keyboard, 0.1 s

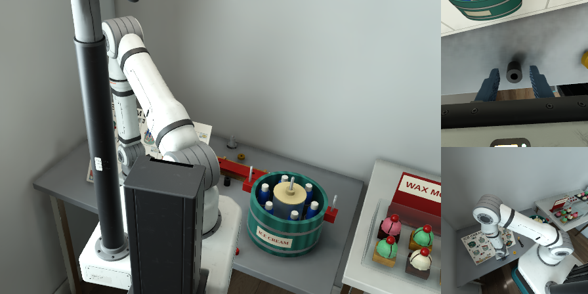R -223 1082 1109, 0 100 0, 90 0 -43, 46. Base. Camera 1852, 4 59 80, 100 -6 0

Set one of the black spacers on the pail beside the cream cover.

-
